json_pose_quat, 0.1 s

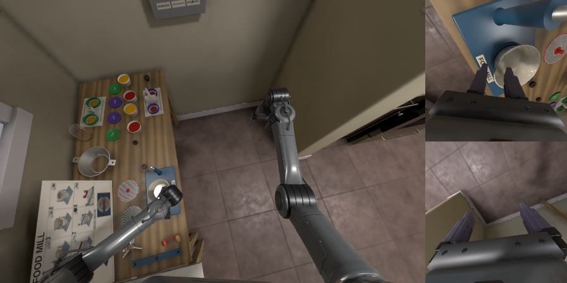R 608 -220 270, 0 0 -100, 0 100 0, 94. L 275 232 80, 9 30 -95, 21 93 31, 35. Base. Camera 216 2 1013, 36 2 -93, 4 -100 0
{"right": {"position": [0.608, -0.220, 0.270], "rotation": [0.000, 0.000, -1.000, 0.000], "gripper": 0.094}, "left": {"position": [0.275, 0.232, 0.080], "rotation": [0.026, 0.110, 0.981, 0.155], "gripper": 0.035}, "base": [0.000, 0.000, 0.000]}

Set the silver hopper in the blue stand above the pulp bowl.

{"left": {"position": [0.274, 0.230, 0.113], "rotation": [0.049, 0.018, 0.986, 0.156], "gripper": 0.040}}
